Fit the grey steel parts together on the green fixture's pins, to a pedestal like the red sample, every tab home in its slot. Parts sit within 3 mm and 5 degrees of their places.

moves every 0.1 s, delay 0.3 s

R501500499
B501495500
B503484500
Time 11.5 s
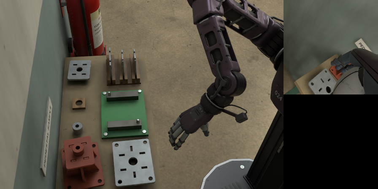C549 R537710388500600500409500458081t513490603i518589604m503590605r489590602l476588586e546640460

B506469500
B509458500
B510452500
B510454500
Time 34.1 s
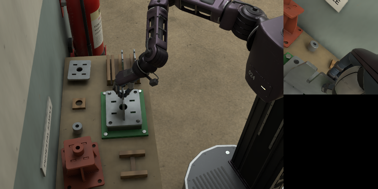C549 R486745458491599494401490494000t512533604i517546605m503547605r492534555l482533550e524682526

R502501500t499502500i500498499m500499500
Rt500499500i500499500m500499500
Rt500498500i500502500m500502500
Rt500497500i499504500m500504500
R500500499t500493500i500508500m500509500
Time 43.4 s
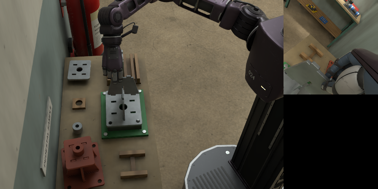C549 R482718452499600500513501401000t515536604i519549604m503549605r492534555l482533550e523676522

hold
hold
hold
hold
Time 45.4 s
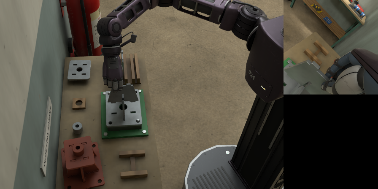C549 R482728452498600502514502401000t515536604i519549604m503549605r492534555l482533550e522680522

R502516500
R501516500
R501514499e499503498
R502512499
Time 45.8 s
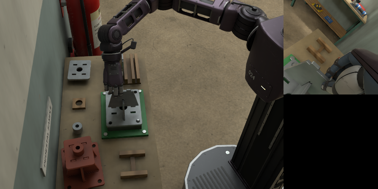C549 R482735452498600502514502401000t515536604i519549604m503549605r492534555l482533550e522683522

R502509500
R502507500
R502505500
R502505499
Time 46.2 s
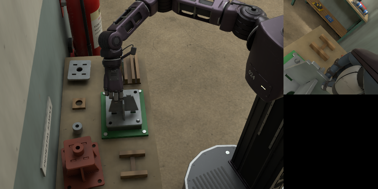C549 R482741452498600502514502401000t515536604i519549604m503549605r492534555l482533550e521685521

hold
hold
hold
R502500500500500501500t501513495i499490496m500499500
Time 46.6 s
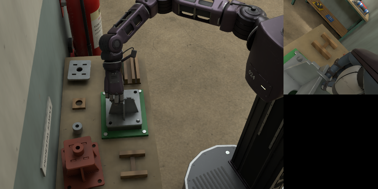C549 R482743452498600502514502401000t515536604i519549604m503549605r492534555l482533550e521686521

Rt501500500i500499500m500499500
Rt500498500i500502500m500502500
Rt500496500i500504500m500504500
Rt500490499i500508500m500507499
Rt499489500i501510501m501506500
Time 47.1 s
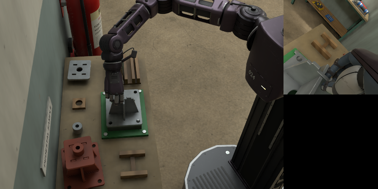C549 R482743452497600502514502401003t515534605i519550604m503549605r492534555l482533550e521686521

Rt499492500i501507501m501503500
R501498499t499497500i501503501m502500500
R500492499t499499500
R499484499t499500500
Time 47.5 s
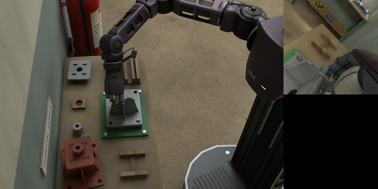C549 R482743452497600502514502401020t514525604i519558605m504556605r492534555l482533550e521686521

R499477500501501500500i500499500
R500475504501503500500i500496500
R501482513501510501500i500496500
R501491522501516502500
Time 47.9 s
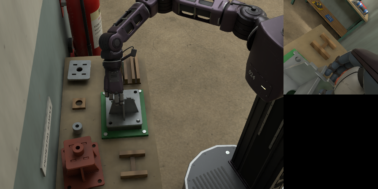C549 R482739452497600502514502401022t513523604i520560605m505556605r492534555l482533550e521684521

R502496527501519502500
R502498527501519502500e517496527
R502500526501519502500e518496526
R501500526501520502500e518497524
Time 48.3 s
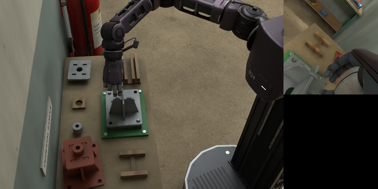C549 R481734458496600504498504400020t513523604i520556605m505556605r492534555l482533550e526681530

R502500527501520502500
R502500527501519502500
R501500526502519502500
R501500526502520502500
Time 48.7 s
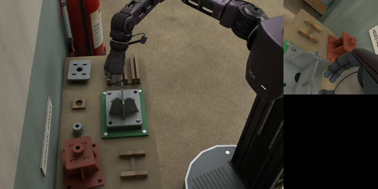C549 R482733469495600506471505404020t513523604i520556605m505556605r492534555l482533550e534680539

R501500526502520503500
R502501527501520503500
R502502527501519502500
R501501527501519502500
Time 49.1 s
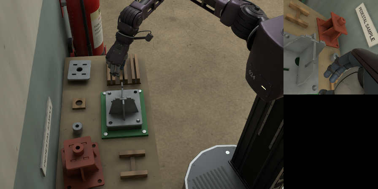C549 R482734481494599510446505416020t513523604i520556605m505556605r492534555l482533550e541682547

R500501526502519502500
R501501526502520502500
R501502526502520502500
R501503527501520502500
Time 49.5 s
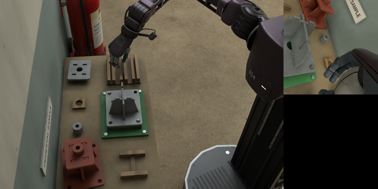C549 R482734492494599513425504434020t513523604i520556605m505556605r492534555l482533550e547685552

R501505527501520502500
R501506527502519502500
R500508526502519502500
R500509525501519502500
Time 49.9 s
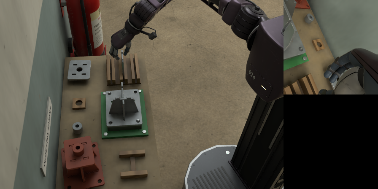C549 R483735504495599516410503457020t513523604i520556605m505556605r492534555l482533550e553687556

R501509521501516502500
R501507515501511501500
R501504508501506500500
hold
